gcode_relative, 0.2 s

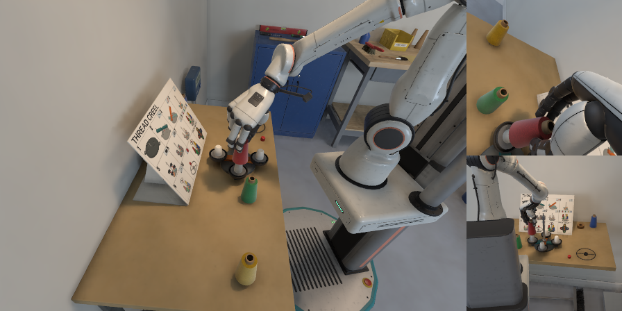R 455 -133 181, 14 -16 -98, 76 65 0, 35, tips 21 37 176, 34 94 178, 9 93 178, -14 61 79, -31 59 72. Base. Camera 634 458 666, -18 -72 -66, -98 18 8

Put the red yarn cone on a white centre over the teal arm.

G91 G1 X0.1 Y0.1 Z-2.6 A-0.3 B0.2 C-0.5 S20.6
